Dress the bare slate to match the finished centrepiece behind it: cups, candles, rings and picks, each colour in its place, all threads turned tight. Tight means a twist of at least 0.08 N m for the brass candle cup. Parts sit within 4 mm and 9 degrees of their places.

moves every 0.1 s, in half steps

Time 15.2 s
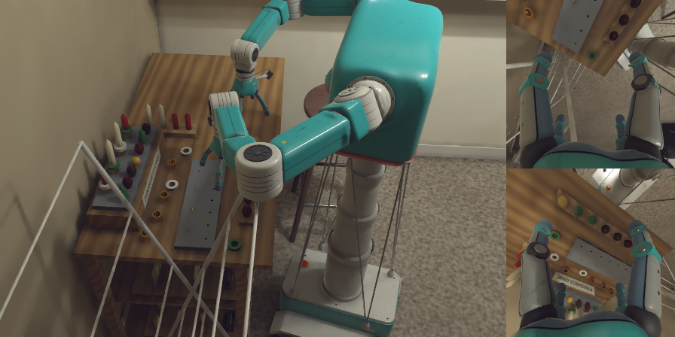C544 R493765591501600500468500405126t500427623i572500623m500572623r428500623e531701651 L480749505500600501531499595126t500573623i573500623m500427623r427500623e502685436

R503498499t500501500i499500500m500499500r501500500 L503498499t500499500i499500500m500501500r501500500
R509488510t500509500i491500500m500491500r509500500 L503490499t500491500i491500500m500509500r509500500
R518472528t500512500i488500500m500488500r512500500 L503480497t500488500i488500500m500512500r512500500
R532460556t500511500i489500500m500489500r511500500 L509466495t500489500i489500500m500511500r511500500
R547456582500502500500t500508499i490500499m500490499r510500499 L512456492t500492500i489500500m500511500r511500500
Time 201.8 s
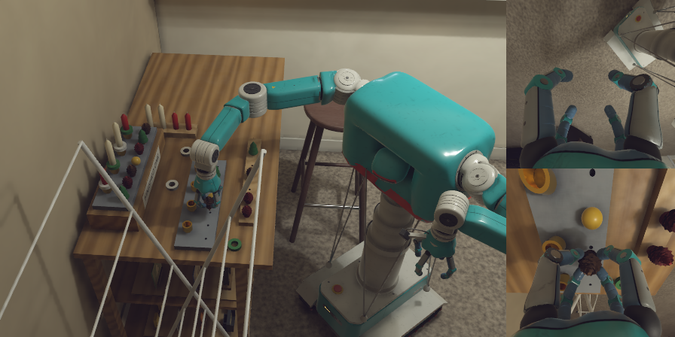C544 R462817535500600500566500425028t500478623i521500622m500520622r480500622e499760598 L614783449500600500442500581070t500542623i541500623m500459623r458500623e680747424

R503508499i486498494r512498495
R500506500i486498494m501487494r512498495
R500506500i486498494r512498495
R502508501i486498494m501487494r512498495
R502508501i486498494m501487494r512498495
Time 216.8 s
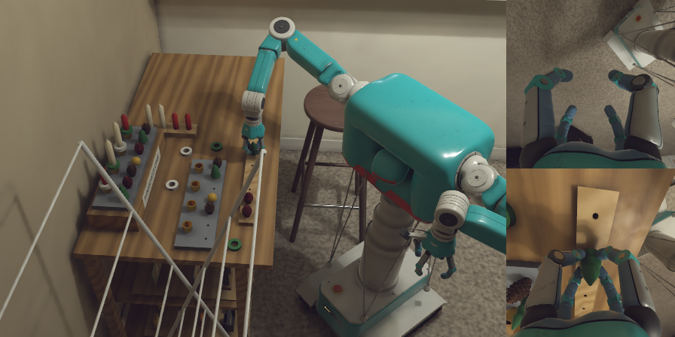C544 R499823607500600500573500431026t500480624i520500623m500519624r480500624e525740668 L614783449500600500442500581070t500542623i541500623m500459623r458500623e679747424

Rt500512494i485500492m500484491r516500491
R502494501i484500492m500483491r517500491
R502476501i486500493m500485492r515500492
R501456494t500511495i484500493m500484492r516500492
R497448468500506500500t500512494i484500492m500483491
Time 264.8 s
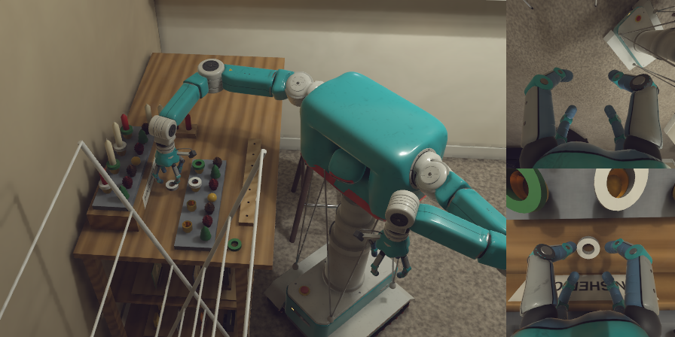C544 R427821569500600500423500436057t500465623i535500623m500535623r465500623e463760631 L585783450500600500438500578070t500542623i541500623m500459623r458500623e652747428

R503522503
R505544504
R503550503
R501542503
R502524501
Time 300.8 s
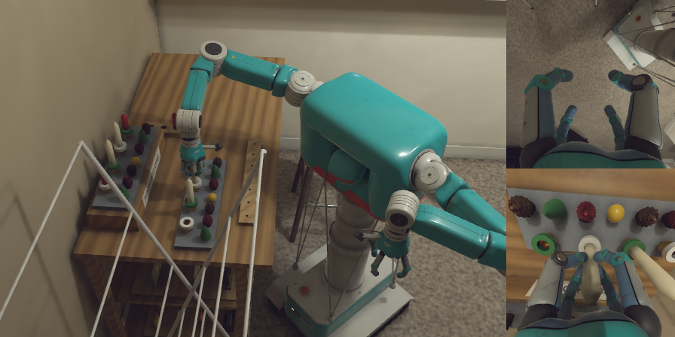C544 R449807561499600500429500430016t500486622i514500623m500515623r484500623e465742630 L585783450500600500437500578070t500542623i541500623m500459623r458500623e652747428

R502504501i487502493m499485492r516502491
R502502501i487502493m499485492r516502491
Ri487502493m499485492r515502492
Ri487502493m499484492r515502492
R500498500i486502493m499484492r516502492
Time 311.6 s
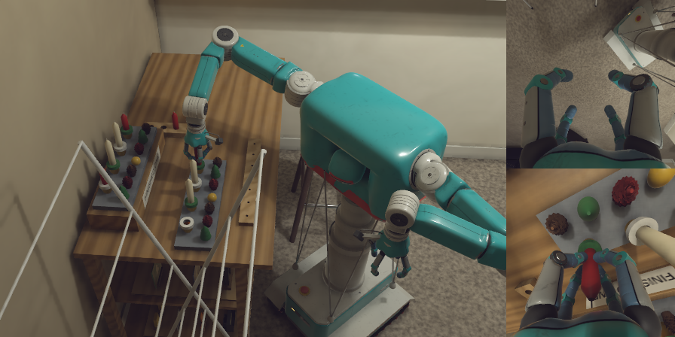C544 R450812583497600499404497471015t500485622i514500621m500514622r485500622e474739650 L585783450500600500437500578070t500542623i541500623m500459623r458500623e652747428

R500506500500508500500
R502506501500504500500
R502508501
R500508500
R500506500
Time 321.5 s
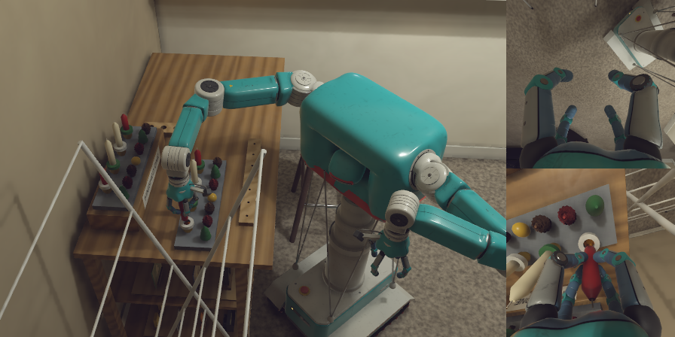C544 R444804516501600500409501459016t500486622i514500622m500515622r485500622e464749585 L585783450500600500438500578070t500542623i541500623m500459623r458500623e652747428

R501496503
hold
R504498502499500502500e499496502
R505502502e499496506
R507504503497500501500e498500510
R508506501497500503500e497502507
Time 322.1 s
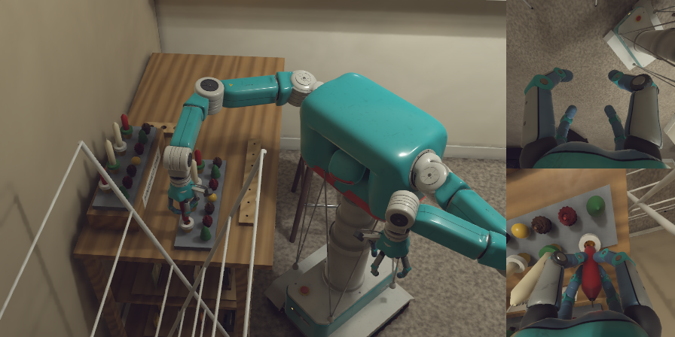C544 R445805516500600499409499459016t500486622i514500622m500515622r485500622e463748587 L585783450500600500437500578070t500542623i541500623m500459623r458500623e652747428

R506508501497500503500e498504510
R504508502e498502504
R501506503e499502502
R502504501500498500500
R502502501500496500500
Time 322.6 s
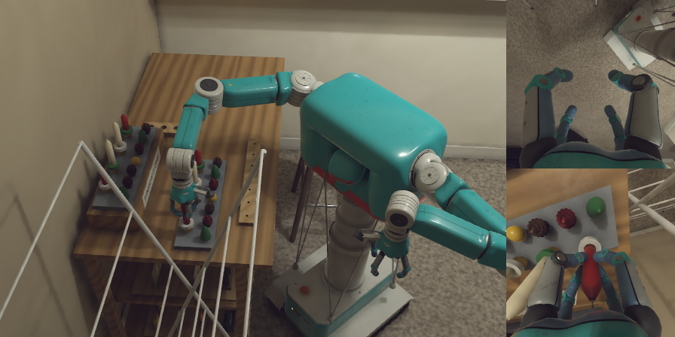C544 R446808516498600498409498458016t500486622i514500622m500515622r485500622e463749588 L585783450500600500438500578070t500542623i541500623m500459623r458500623e652747428

R502502501500494500500
R502502501500492500500
R502504501500488500500
R502506501500486500500
R500506500500486500500
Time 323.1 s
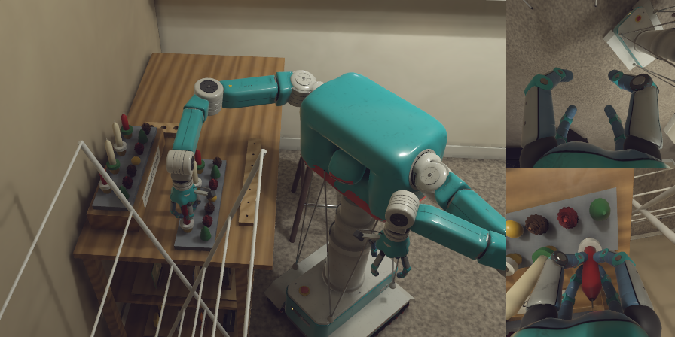C544 R446810516499600498413498450016t500486622i514500622m500515622r485500622e463750588 L585783450500600500438500578070t500542623i541500623m500459623r458500623e652747428

R499506502500486500500
R501508503500484500500
R502508501499484502500
R500506500499486502500
R500506500500490500500
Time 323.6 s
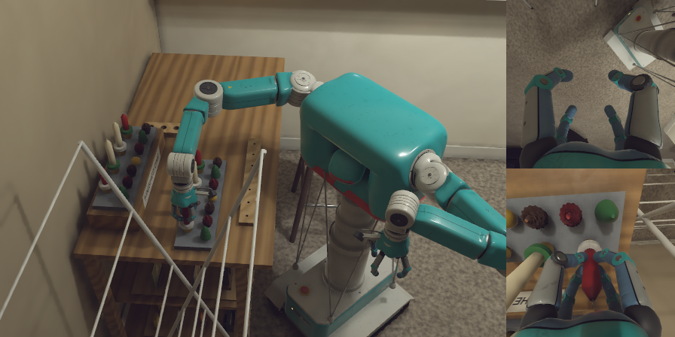C544 R446812516499600497421497438016t500486622i514500622m500515622r485500622e463752588 L585783450500600500437500578070t500542623i541500623m500459623r458500623e652747428

R502508501
R502508501
R502506501
R502506501
R502504501
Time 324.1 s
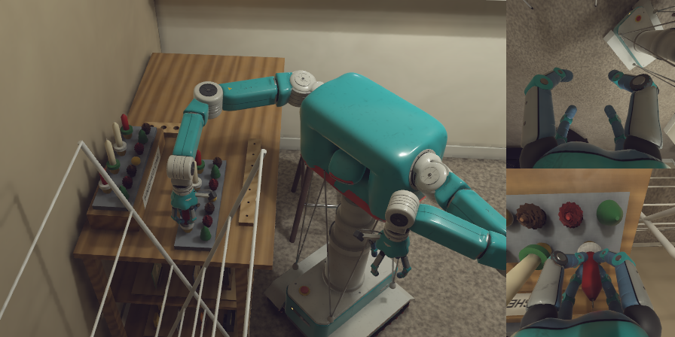C544 R446815516499600497423498437016t500486622i514500622m500515622r485500622e463753588 L585783450500600500437500578070t500542623i541500623m500459623r458500623e652747428

R502502501
hold
hold
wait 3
R501498503
hold
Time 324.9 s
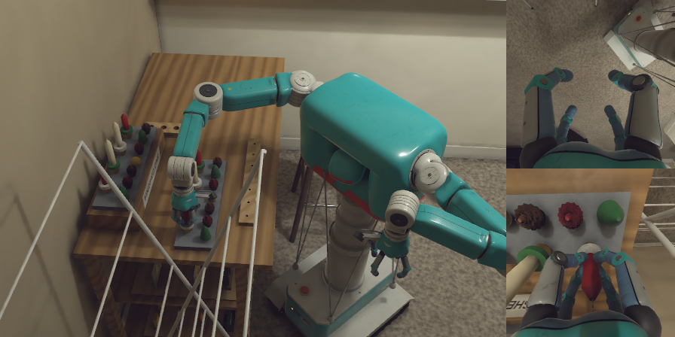C544 R446816516499600497423498437016t500486622i514500622m500515622r485500622e463754588 L585783450500600500438500578070t500542623i541500623m500459623r458500623e652747428

hold
R502496501t500512494m500483491r519500490
Rt500506497i491500496m500491496r509500496
Rt500499500i500500501m500500501r500500501
Rt500498500i502500500m500501500r499500500
Rt500497500i503500500m500503500r497500500
Rt500497500i503500499m500503499r497500499
Rt500492500i509500500m500509500r491500500
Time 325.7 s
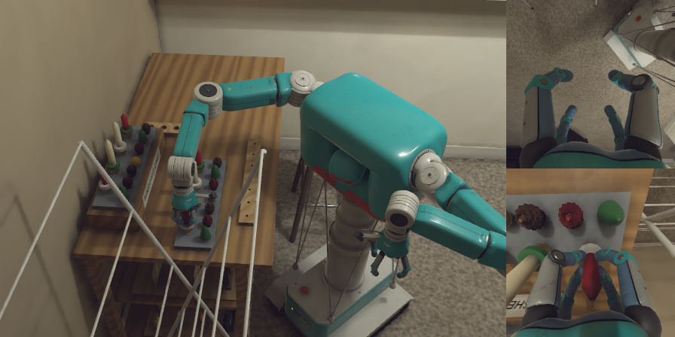C544 R446816516499600497423498437023t500481623i518500622m500518622r482500623e463754588 L585783450500600500438500578070t500542623i541500623m500459623r458500623e652747428

Rt500487500i514500500m500513500r487500500
Rm500512501
Rr492500500
Rt500497500
hold
hold
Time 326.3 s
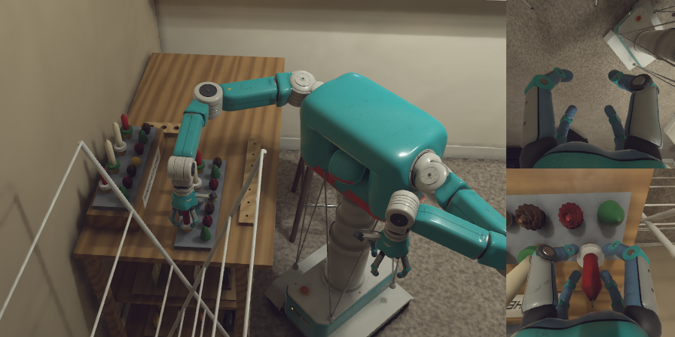C544 R446816516499600497423498437049t500469623i531500623m500531623r469500623e463754588 L585783450500600500438500578070t500542623i541500623m500459623r458500623e652747428

R502482501
R501458503
R508428508
R517404516
R532398532e500444535
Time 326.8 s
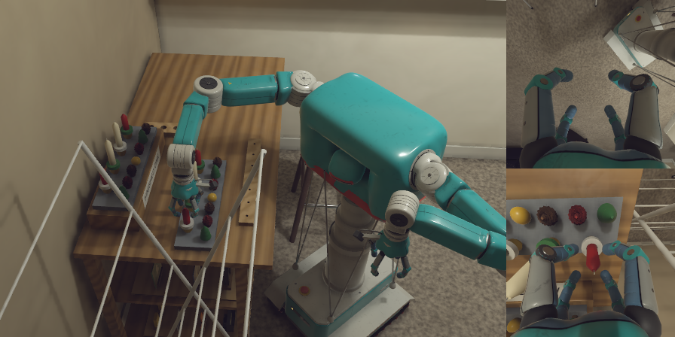C544 R447805517499600497423498437049t500469623i531500623m500531623r469500623e463747590 L585783450500600500438500578070t500542623i541500623m500459623r458500623e652747428

R551404549503500499500e502440551
R563414561
R571424566
R573436572503500499500
R575444573
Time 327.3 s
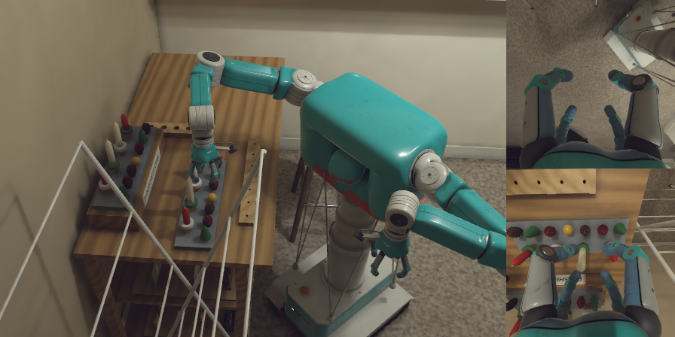C544 R464780534499600498423498437049t500469623i531500623m500531623r469500623e463734606 L585783450500600500438500578070t500542623i541500623m500459623r458500623e652747428

R567460562503500497500
R550478546
R529492528
hold
hold
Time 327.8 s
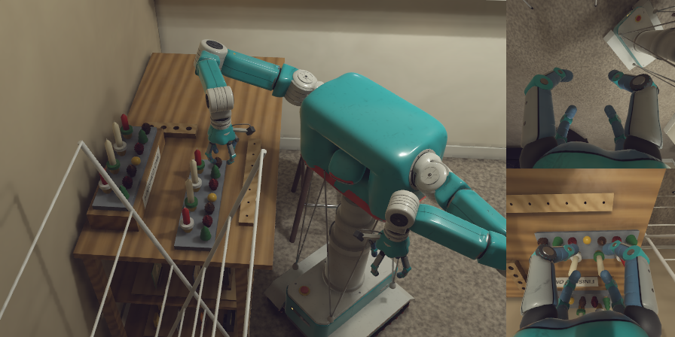C544 R475775544500600500423500437049t500469623i531500623m500531623r469500623e465731616 L585783450500600500438500578070t500542623i541500623m500459623r458500623e652747428

hold
hold
hold
hold
hold
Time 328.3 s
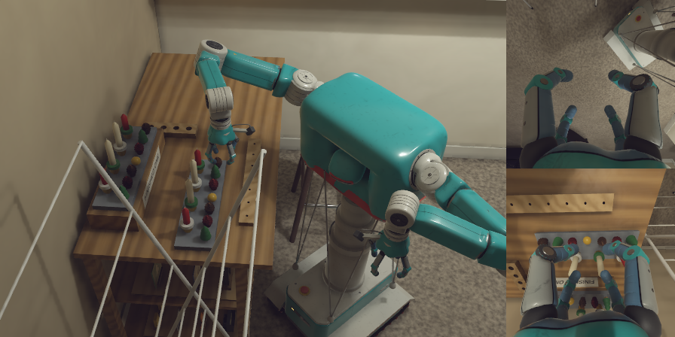C544 R475775544500600500423500437049t500469623i531500623m500531623r469500623e465731615 L585783450500600500438500578070t500542623i541500623m500459623r458500623e652747428

hold
hold
hold
hold
hold
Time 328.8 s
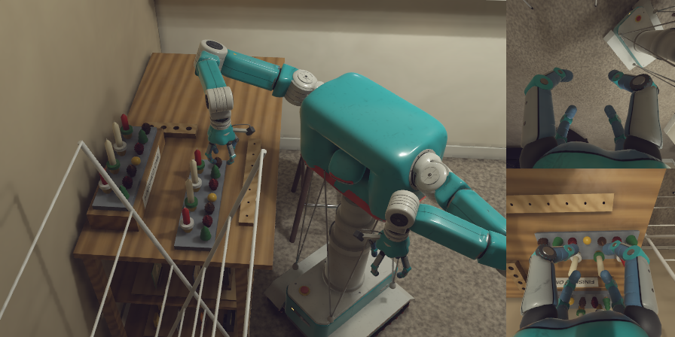C544 R475775544500600500423500437049t500469623i531500623m500531623r469500623e465731615 L585783450500600500438500578070t500542623i541500623m500459623r458500623e652747428

done
